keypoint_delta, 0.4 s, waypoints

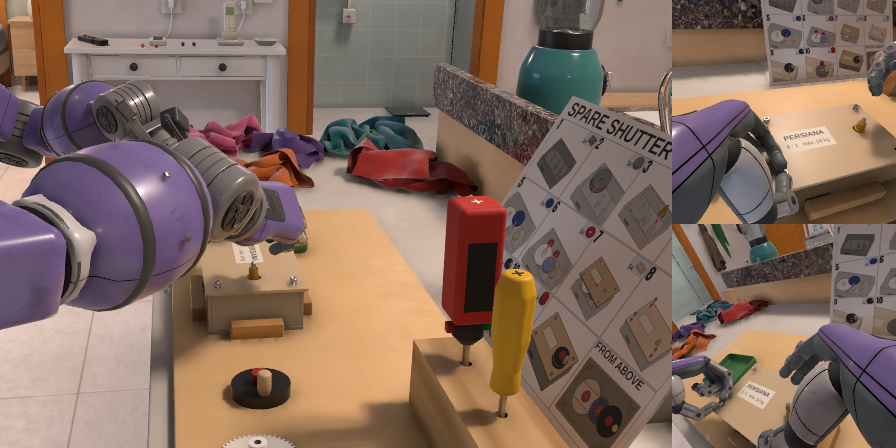R -97 313 850, -41 62 67, 86 0 52, 61, tips 15 9 124, 21 84 125, 4 85 125, -12 85 122. L -150 382 991, 11 82 -56, -98 0 -19, 0, tips 17 -35 106, 19 -55 108, 6 -44 68, -10 -41 60. Base. Camera 445, 1 33 94, 100 -3 0

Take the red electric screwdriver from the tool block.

R500500500i500500500m500500500r500500500 L500500500488500497511500502t500507501i499491500m500501502r500501503 B500500500
